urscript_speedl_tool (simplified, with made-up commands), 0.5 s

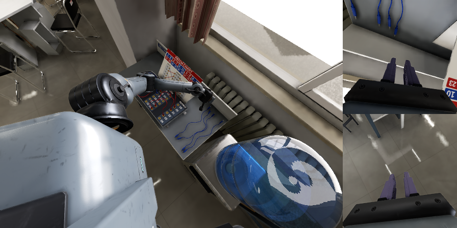R -430 925 -144, -51 86 -9, -29 -7 96, 24. L 290 775 433, 41 83 39, -75 6 66, 24. Base. Head 74 69. Camera 1745, 0 93 36, 100 0 0

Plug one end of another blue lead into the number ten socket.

right: speedl(in_tool([0.000, 0.000, 0.000, 0.00, 0.00, 0.00]), a=5)
right: rq_move(190)
left: speedl(in_tool([0.061, -0.060, 0.172, -0.03, 0.23, 0.17]), a=5)
left: rq_move(191)
set_base([0.000, 0.000, 0.000])
set_head([0.00, 0.00])
